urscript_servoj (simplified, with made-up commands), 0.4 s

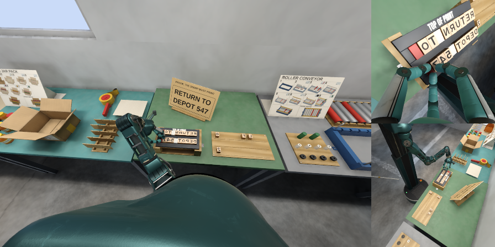R joints -54 27 102 -28 -105 168, 402 256 935, 11 -51 -85, -75 -61 27, 13, tips 0 -14 153, 13 7 152, -13 7 153. Torso joints 668. Base. Camera 101 20 1554, 57 16 -81, 27 -96 0
servoj([-0.9362, 0.4678, 1.7823, -0.4912, -1.8324, 2.9260])
rq_move(233)
set_thumb([0.000, -0.014, 0.153])
set_index([0.013, 0.007, 0.152])
set_middle([-0.013, 0.007, 0.153])
set_torso([0.668])
set_base([0.000, 0.000, 0.0000])

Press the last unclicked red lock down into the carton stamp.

servoj([-0.9341, 0.4818, 1.7952, -0.4934, -1.8582, 2.9101])
rq_move(232)
set_thumb([0.000, -0.016, 0.153])
set_index([0.013, 0.007, 0.153])
set_middle([-0.013, 0.008, 0.152])
set_base([0.000, 0.000, -0.0004])
